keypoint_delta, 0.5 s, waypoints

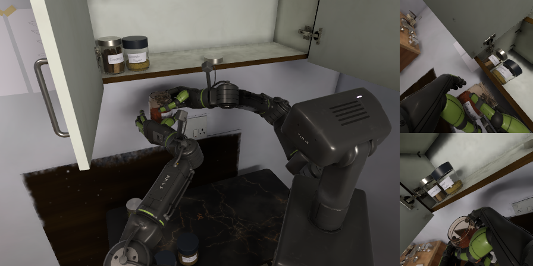R -127 367 800, -92 32 -22, -23 2 97, 67, tips 15 8 125, 20 89 126, 4 91 125, -13 89 122, -27 87 110. L -131 394 777, 2 0 100, 100 1 -2, 96, tips 15 11 123, 21 -105 124, 4 -105 125, -12 -106 122, -28 -104 102. Camera 1000, 0 51 86, 100 0 0

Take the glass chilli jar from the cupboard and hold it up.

R500499499498500514504500486t502543490i500477498m500484498r500492500l500501500 L501501543501498500501498500t500500500i500500500m500500500l500501500
